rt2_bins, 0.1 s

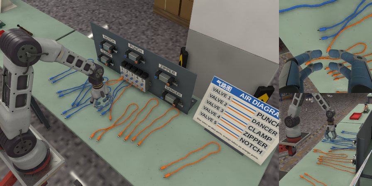R 725 -51 116, -2 -9 -100, 96 -28 0, 14, tips 18 -15 130, 18 15 131, -18 15 131, -18 -15 130. Base. Camera 278 -740 1089, 50 45 -74, 65 -76 -2

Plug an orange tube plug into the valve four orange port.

0 111 116 130 128 129 90 225 128 128 128 128 128 128 128 128 128 128 128 128 128 128 128
